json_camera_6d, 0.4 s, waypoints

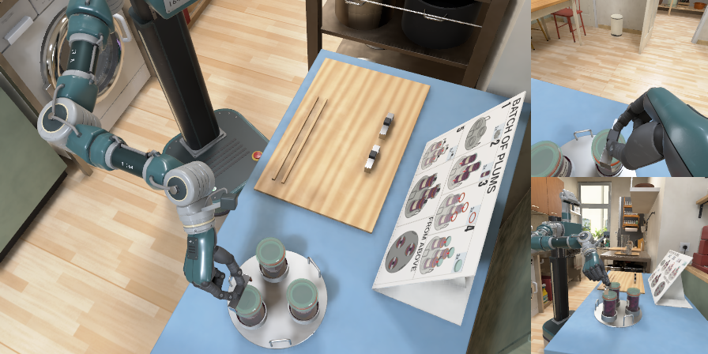R -58 212 920, 58 60 55, -42 80 -43, 5, tips 16 33 124, 16 60 125, 7 45 63, -10 43 56, -22 41 51. Camera 1052, -10 -51 -85
{"arm": {"position": [-0.058, 0.212, 0.920], "rotation": [0.695, -0.016, -0.719, -0.425, 0.798, -0.428], "gripper": 0.005, "thumb": [0.016, 0.033, 0.124], "index": [0.016, 0.060, 0.125], "middle": [0.007, 0.045, 0.063], "ring": [-0.010, 0.043, 0.056], "little": [-0.022, 0.041, 0.051]}}

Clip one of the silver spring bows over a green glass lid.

{"arm": {"position": [-0.053, 0.220, 0.928], "rotation": [0.692, -0.009, -0.722, -0.433, 0.795, -0.425], "gripper": 0.000, "thumb": [0.018, 0.049, 0.118], "index": [0.018, 0.045, 0.119], "middle": [0.007, 0.044, 0.063], "ring": [-0.010, 0.043, 0.056], "little": [-0.021, 0.041, 0.051]}}
